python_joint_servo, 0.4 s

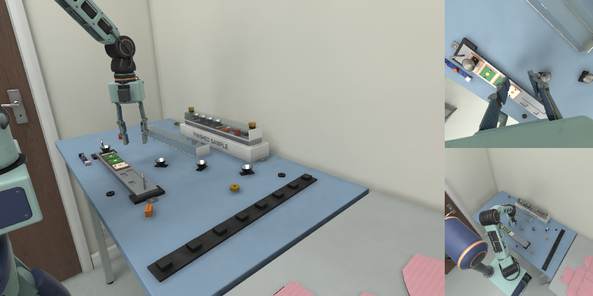R joints -63 36 -34 109 29 43 -42, 408 273 94, 0 0 -100, 82 -58 0, 50. Torso joints 409. Base. Camera 97 -579 355, 59 73 -34, 77 -64 -4
arm.servo_j([-1.098, 0.631, -0.597, 1.905, 0.504, 0.756, -0.740])
arm.gripper.move(0.050)
torso.move(0.409)
base.move(0.000, 0.000, 0.000)

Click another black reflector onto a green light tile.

arm.servo_j([-0.966, 0.687, -0.655, 1.929, 0.618, 0.726, -0.669])
